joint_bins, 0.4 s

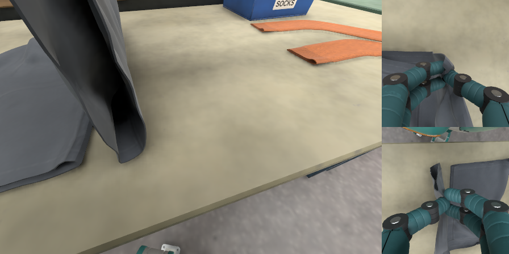R joints 121 27 -53 115 111 -94 -2, 250 88 269, -10 16 -98, -50 84 19, 0, tips 0 -3 141, 12 7 144, -12 6 144. L joints 104 82 -75 105 -102 76 -9, 588 316 178, 42 11 -90, 49 -86 13, 0, tips 0 6 142, 12 -7 145, -12 -7 145. Torso joints 424. Base. Head 12 52. Camera 175 15 149, 60 13 -79, 21 -98 0

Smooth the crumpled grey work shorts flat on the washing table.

128 128 128 128 128 128 128 0 128 128 128 128 128 128 128 128 128 128 128 128 128 128 128 128 0 128 128 128 128 128 128 128 128 128 128 128 128 128 128 128
